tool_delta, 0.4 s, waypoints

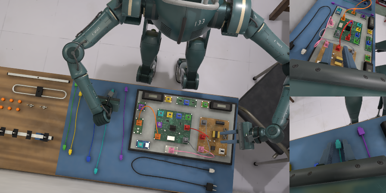R -153 1399 315, 12 71 70, 99 0 -17, 27. L 350 1261 86, -81 59 -3, -1 3 100, 26. Base. Camera 1420, 1 98 21, 100 -1 0

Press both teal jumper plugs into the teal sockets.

R497500504500500500500 L500500500500500500500 B500500500
